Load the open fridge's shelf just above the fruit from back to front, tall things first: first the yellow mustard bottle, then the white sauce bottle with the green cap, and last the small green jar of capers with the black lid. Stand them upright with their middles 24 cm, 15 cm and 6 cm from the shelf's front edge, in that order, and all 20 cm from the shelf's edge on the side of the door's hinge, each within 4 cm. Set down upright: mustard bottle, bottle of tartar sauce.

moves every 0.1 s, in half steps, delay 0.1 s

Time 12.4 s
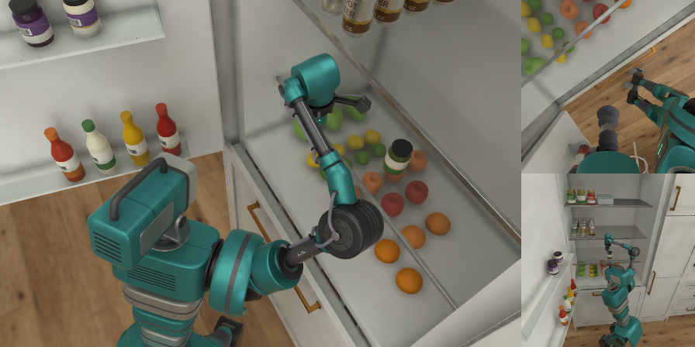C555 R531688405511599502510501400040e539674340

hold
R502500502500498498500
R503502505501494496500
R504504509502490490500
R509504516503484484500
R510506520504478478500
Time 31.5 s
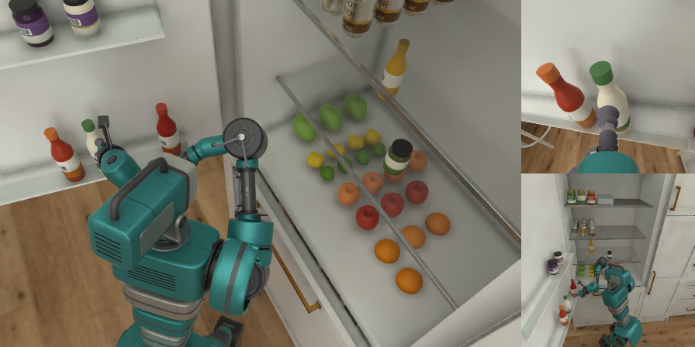C555 R396721427447540574581500558040e491694406

hold
hold
hold
R502502500
hold
hold
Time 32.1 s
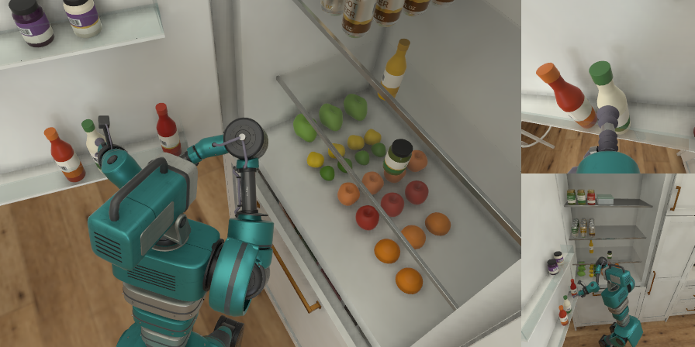C555 R396721427447540574581500558040e491694407

R500502502
R497508504
R492520509500498500460
R487536516
R481546523
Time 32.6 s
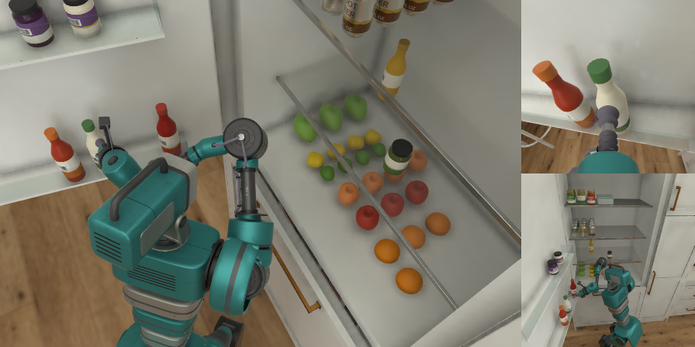C555 R395724428446540574581500559040e490697408

R481538525
R483524523
R489512516
R492506511
R495504507
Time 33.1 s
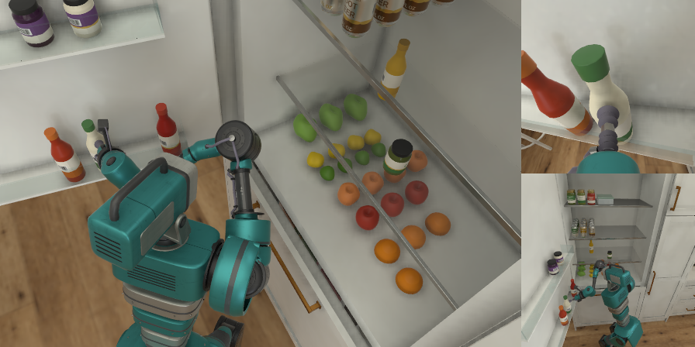C555 R391732434446540574581500559000e486702410

R497504504
hold
hold
R497492504
R497480506502500500500
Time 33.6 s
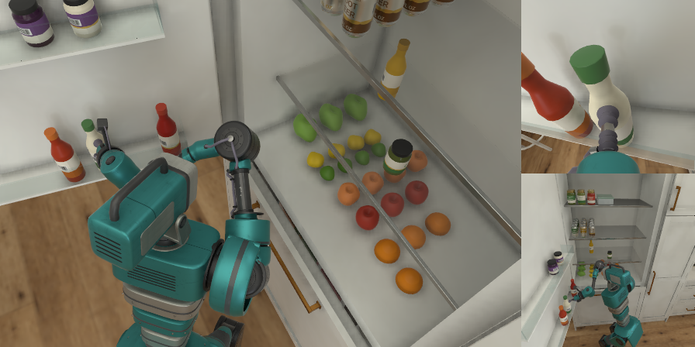C555 R390732435446540574581500559000e485702410

R499456506506500503500
R501434504507500505500
R507418504507494505500
R516412501506486503500
R529422498504480503500
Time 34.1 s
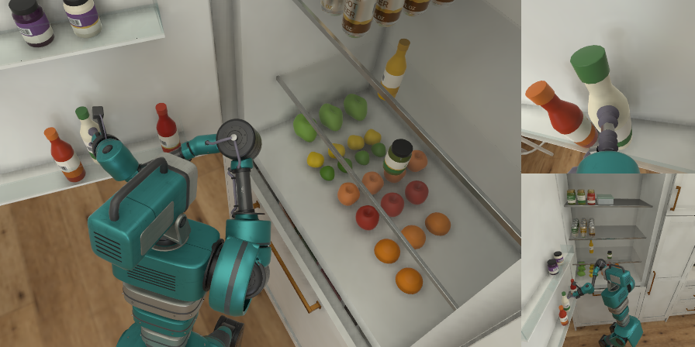C555 R391716436443535574579500562000e491695407

R542436492504474503500
R566450486504474503500
R585456484502476502500
R595466482500482502500
R602472481500488500500
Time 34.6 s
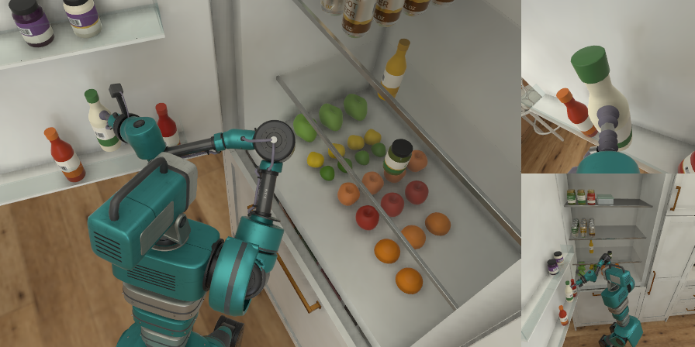C555 R408701433427533560563500577000e516693401

R605480484500494500500
R606484488
R607488493500504500500
R609492497500506500500
R607494503500510500500
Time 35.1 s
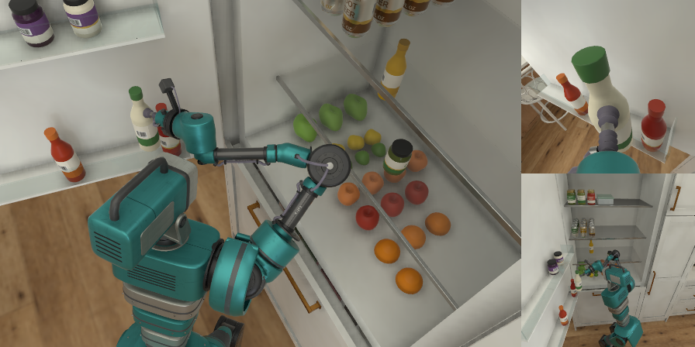C555 R437696430425532558561500579000e543695382

R609496507500514500500
R608498511498516500500e554520421
R607502515498516500500e545524427
R606502519500518500500e537530438
R606504523500520500500e531534447
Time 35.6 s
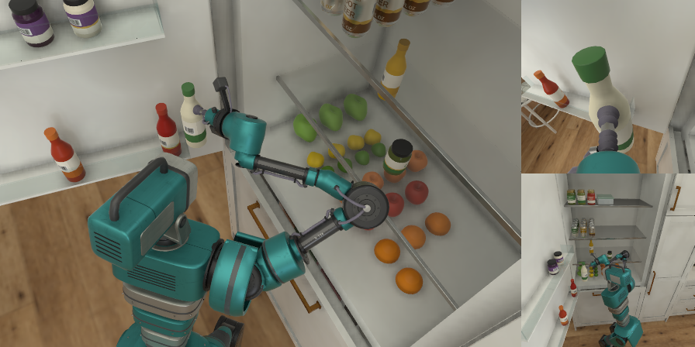C555 R467696433433533567571500570000e557702362

R605504527500520500500e526532452
R602506528500522500500e520530459
R602506532500524500500e517528465
R601506534502522500500e512524472
R601506534502524500500
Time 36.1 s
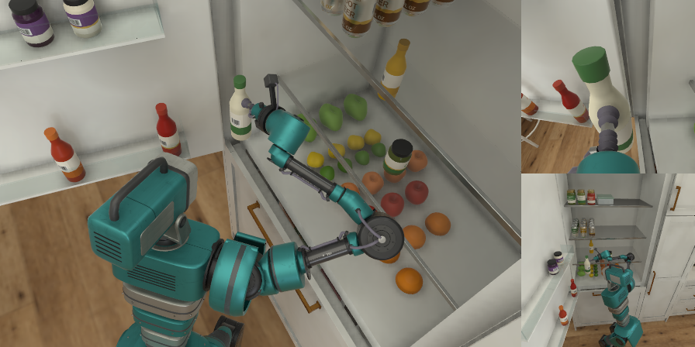C555 R496698441448533579584500555000e563710351

R601504536500524500500
R601502538500524500500
R601502538500526500500
R601502538500526500500
R601500538502526500500
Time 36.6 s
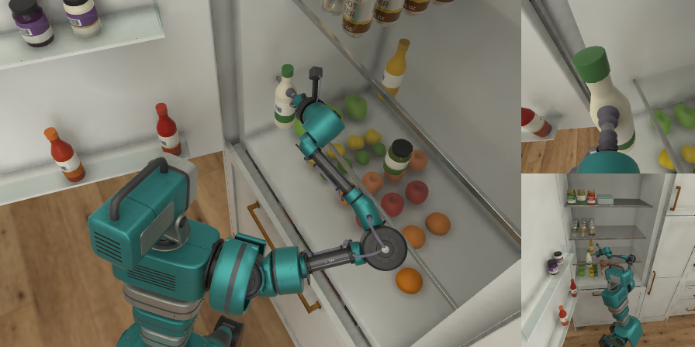C555 R524699451468533589594501534000e564715349

R600500540502526498500e498498508
R598500542500528498500e497494516
R596498541500528500500e496494522
R598502542502526500500e495494526
R598504542502526500500
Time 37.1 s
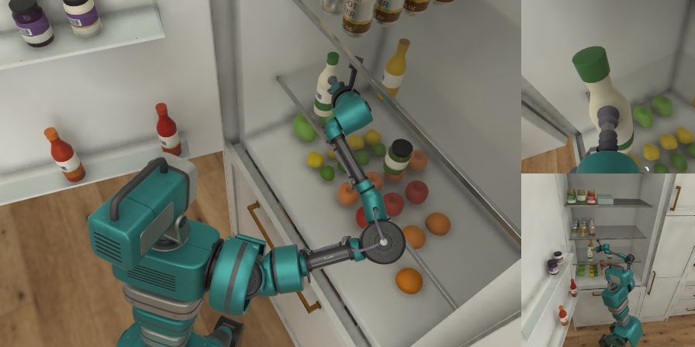C555 R552700463491533594600500510000e563714354

R592504541500526500500
R577506535500522498500
R560510528502518498500
R537512518502512500500
R517510509
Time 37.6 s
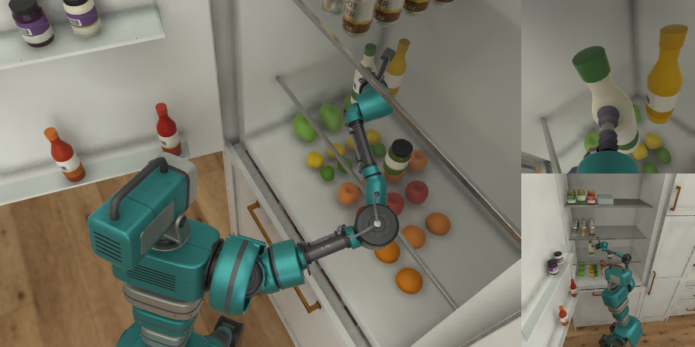C555 R574703472510533594599500490000e561714362

R506504503
hold
hold
hold
hold
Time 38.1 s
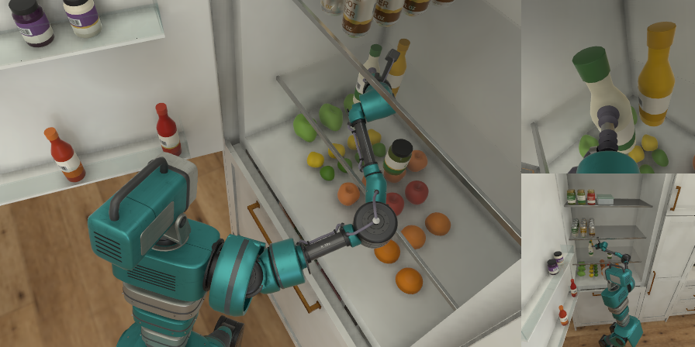C555 R575704473510533594599500489000e561714362

hold
R498496500
hold
hold
hold
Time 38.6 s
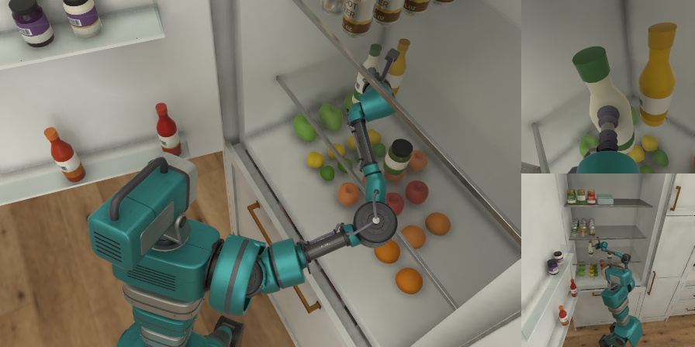C555 R575704473510533594599500489000e561714362

R500502498
R500506498
R500508500
R498510500
R498510500
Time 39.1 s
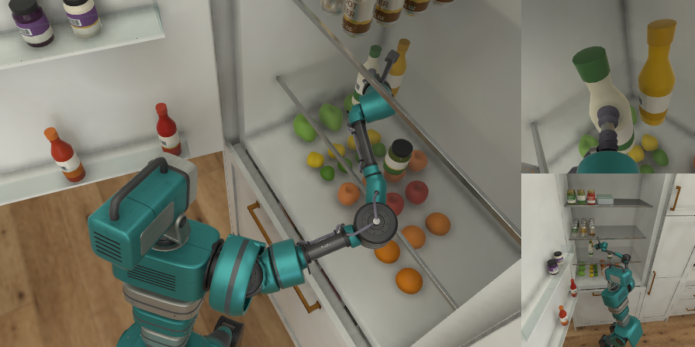C555 R575706473510533594599500489000e562715362

R498510500
R500508500
R500498500
hold
hold
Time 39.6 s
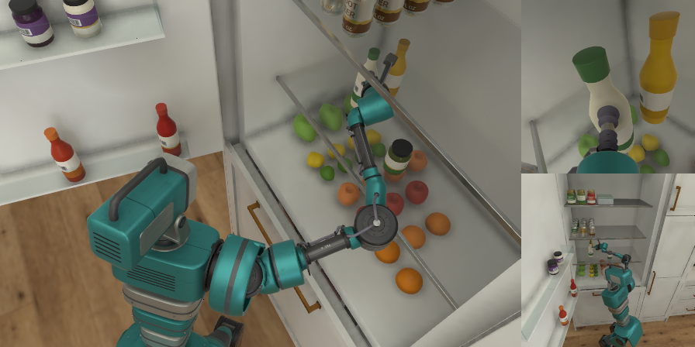C555 R575707473510533594599500489000e562716362

hold
hold
hold
R500500500500502500530
hold
hold
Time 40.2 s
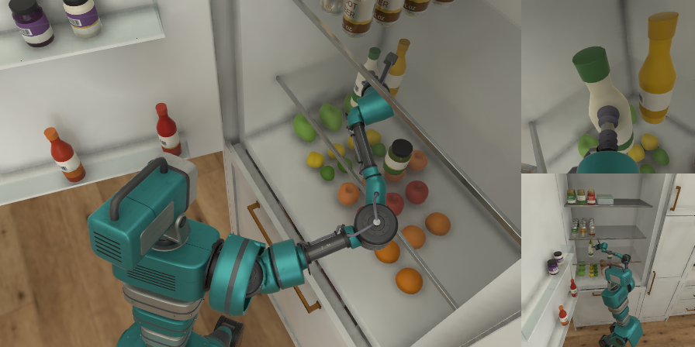C555 R575707473511533594599500488040e562716362

hold
R500500498
R501498494
R499494485
R496488467
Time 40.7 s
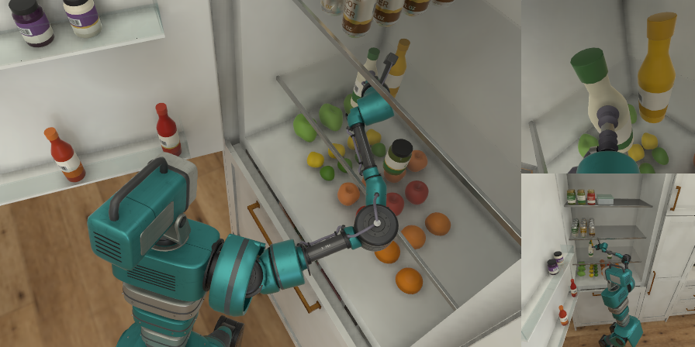C555 R575706471511533594599500488040e562716360

R494486448500504500500
R492488429500514500500
R492492419500526500500
R491498423500532500500
R492504429500536500500
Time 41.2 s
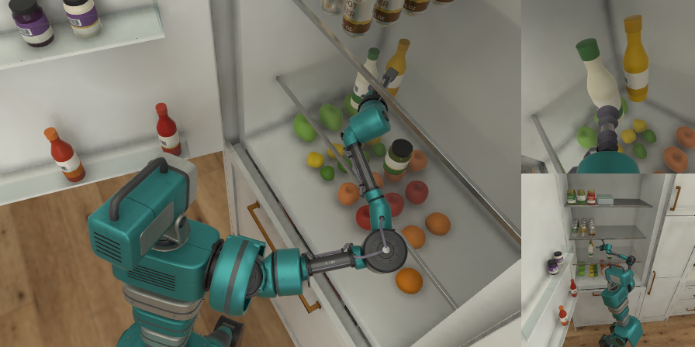C555 R573704453527532591596500471040e565720346

R493506433500538500500
R494508436500538500500
R496508438500538500500
R496508440500538500500
R494510440498538500500
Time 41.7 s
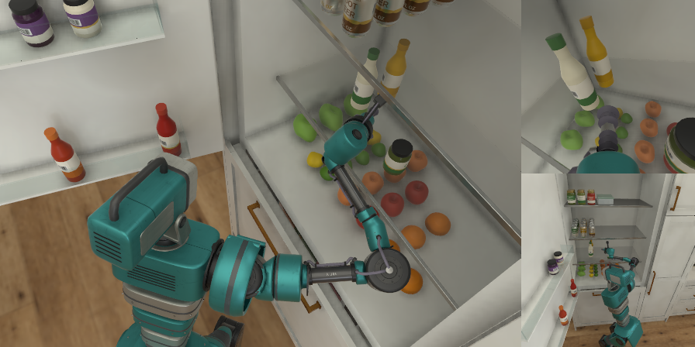C555 R571705435557531576580500440040e566723339

R494510440498538502500
R496508440500538502500
R495508442500538500500e499492496
R494508448498536500500
R494506456498530500500
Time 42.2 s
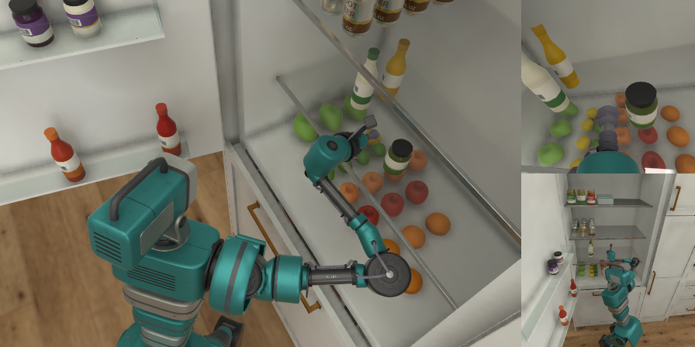C555 R569707418580531552554500416040e566722337

R498506469498520502500
R500504482500512502500
R500502492500506500500
hold
hold
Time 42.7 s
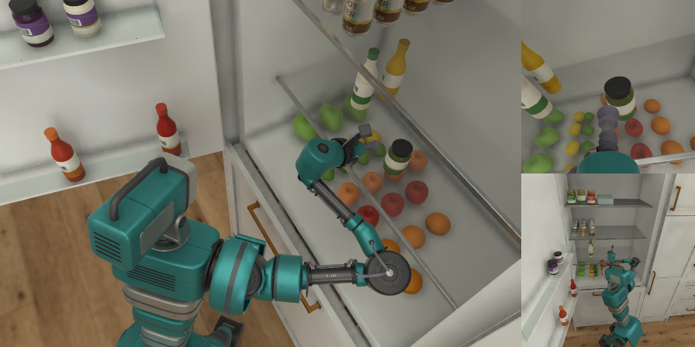C555 R569708413585532543545500411040e566722338

hold
hold
hold
R502502500
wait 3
R502506500500500498500
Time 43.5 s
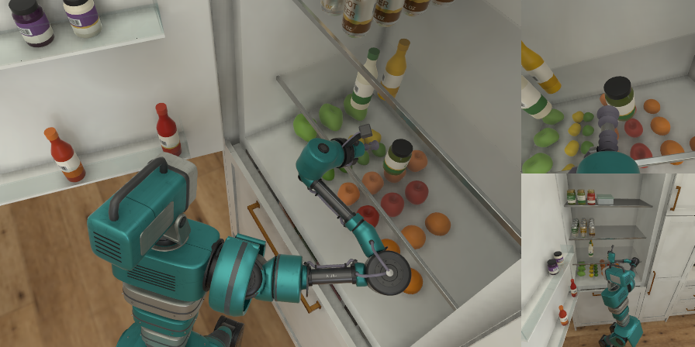C555 R569709414585532543545500411040e566722338

R508516502504500493500
R516530503507500487500
R522540502510500482500
R528548503511500478500
R530552504512500478460
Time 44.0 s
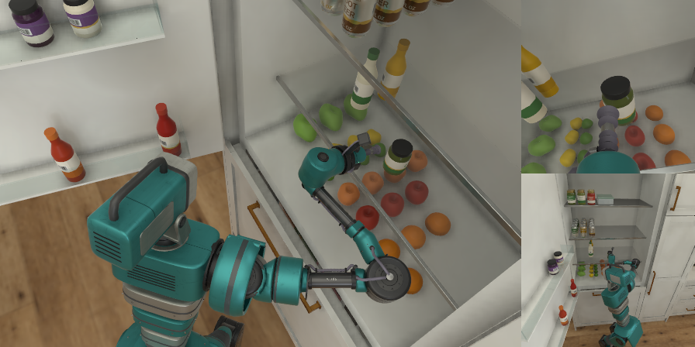C555 R573716414588520544545500411040e566729333

R530550504512500478500
R528544503510500480500
R527530507507500487500
R525514509504500493500
R519506508
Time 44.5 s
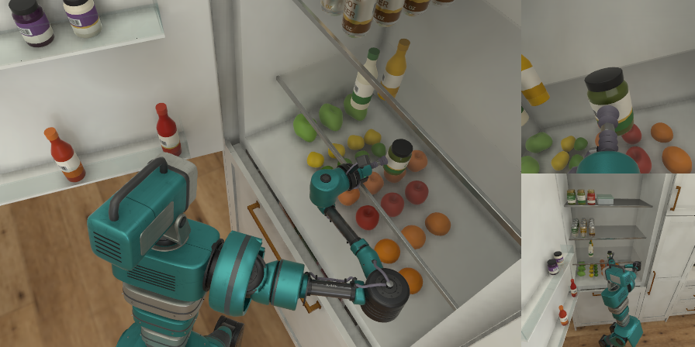C555 R581727416589501545545500411000e566733329

R513502507
R507500505
R506500503
hold
hold
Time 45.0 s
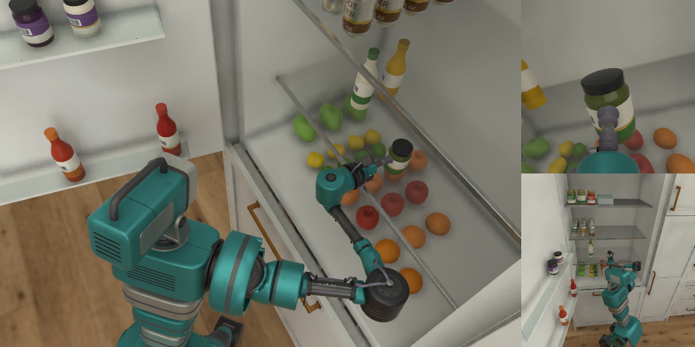C555 R584728417589500545545500411000e566733329

hold
R500490500
R500482502
R492474509
R484472519
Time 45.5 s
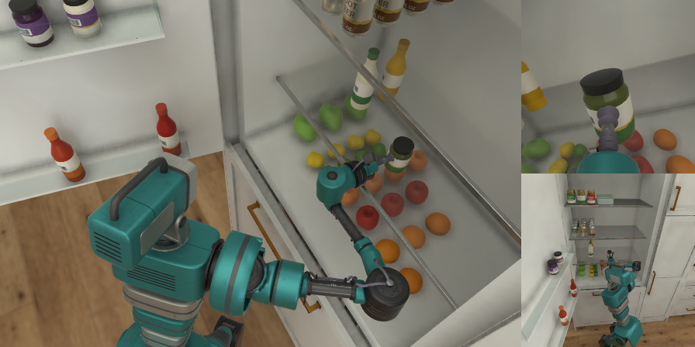C555 R583724418589500545545500411000e566732331

R472480537
R463486554
R452492568e500468584
R444494577
R439494582
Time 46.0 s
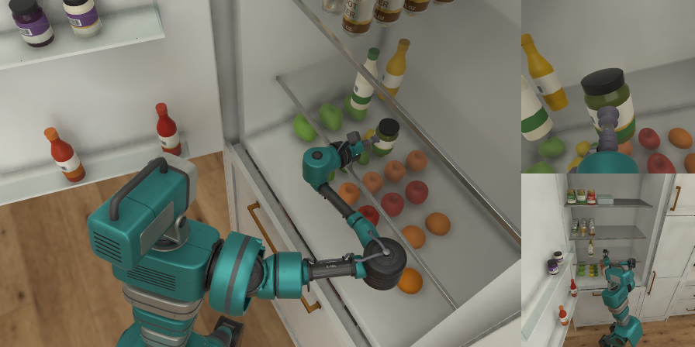C555 R572721433590500545545500410000e566725351

R439498582
R441498582
R441496580
R445500575e459484586
R450504568
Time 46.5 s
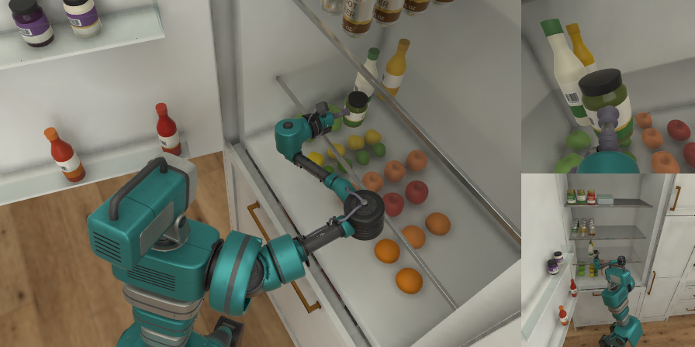C555 R556721456590500544544500410000e557721377

R461512551
R472518537
R486520520
R495518507
R498510502
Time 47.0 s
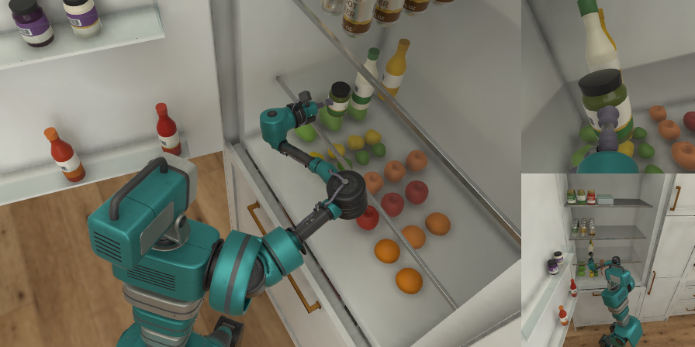C555 R549725465589500545545500411000e551723387

hold
hold
hold
hold
R500500500
R500504500
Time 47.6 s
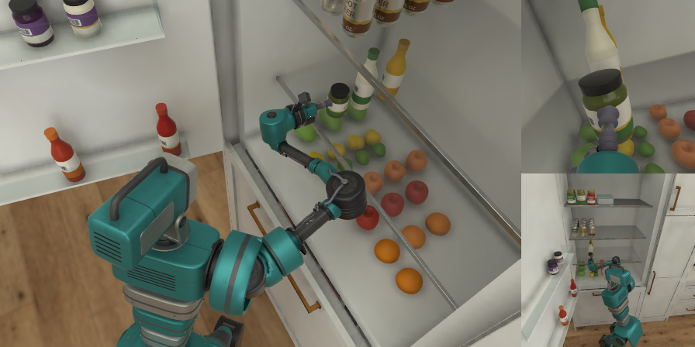C555 R549726465589500545545500411000e551723387

R500508500
R500510500
R500510500
R500510498
R500512498
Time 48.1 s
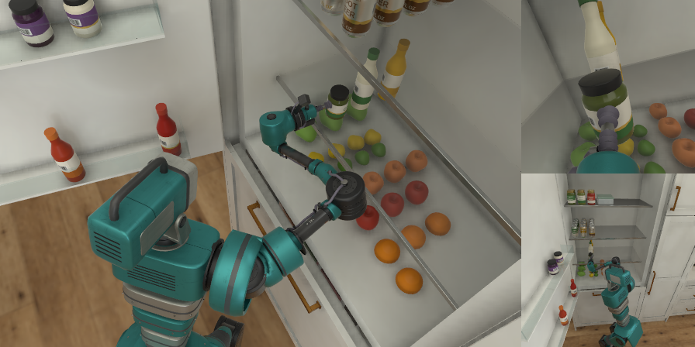C555 R549728465589500545545500411000e551724387

R500500500
hold
hold
hold
R500498500
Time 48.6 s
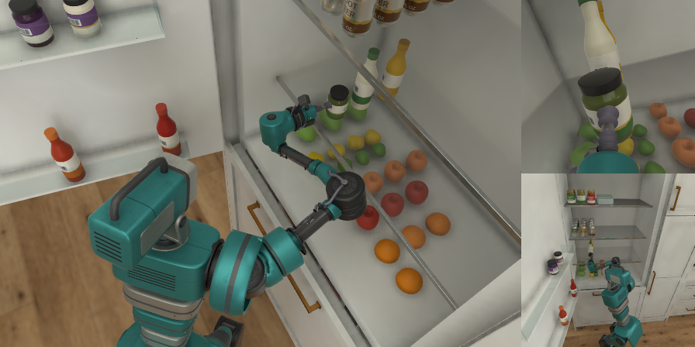C555 R549728465589500545545500411000e551724387

hold
R500498500500500500530
hold
R500500500
hold
hold
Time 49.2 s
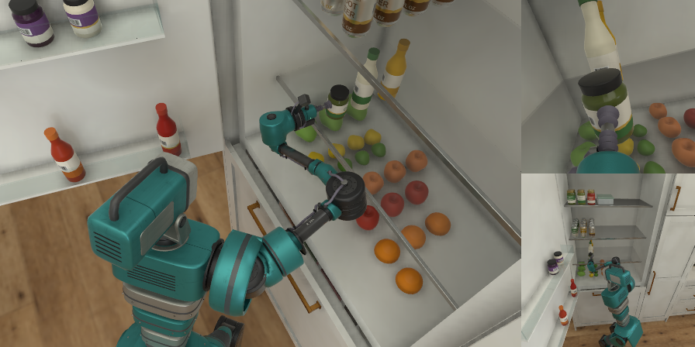C555 R549727465589500545545500411040e551724387

hold
hold
R494500497
R487500493
R474496487
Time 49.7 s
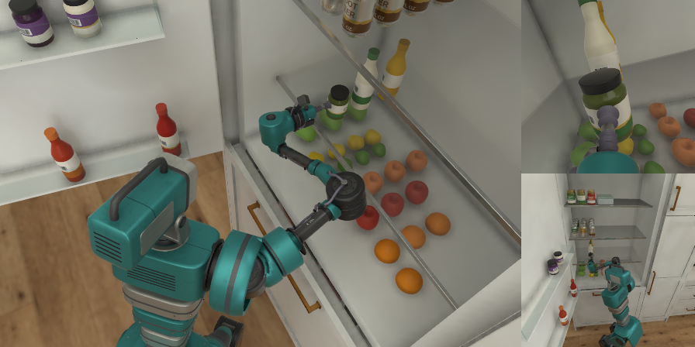C555 R548728464589500545545500411040e551724387

R461490480497500506500
R455474479493500513500
R453460479490500520500e487452504
R454450477486500528500e480412496
R456444477486500530500
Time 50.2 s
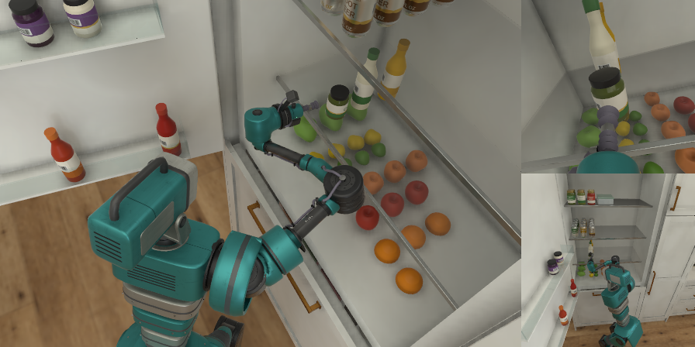C555 R536719458588517545545500411040e548713388

R459448480486502528500e476422487
R467460483487500524500e476428485
R476468485491500517500e486458489
R487482493494500509500e493482496
Re496492499
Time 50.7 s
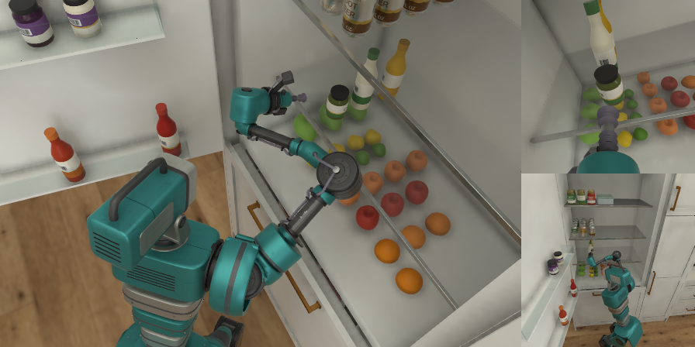C555 R528709454583537542545499411040e543700386

R500498500
R500498500
hold
hold
hold
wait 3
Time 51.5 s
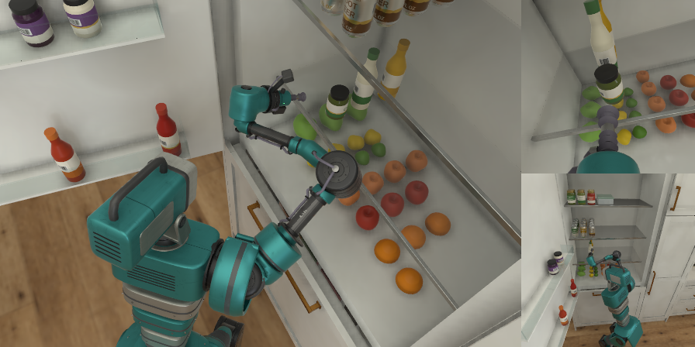C555 R528709454583537542545499411040e542699386

hold
hold
hold
hold
hold
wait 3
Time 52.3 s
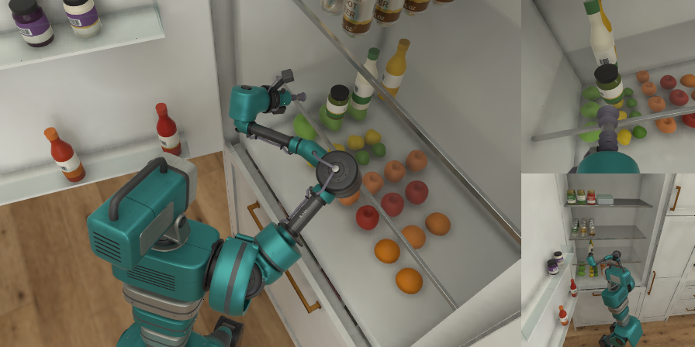C555 R528709454583537542545499411040e542699386

done
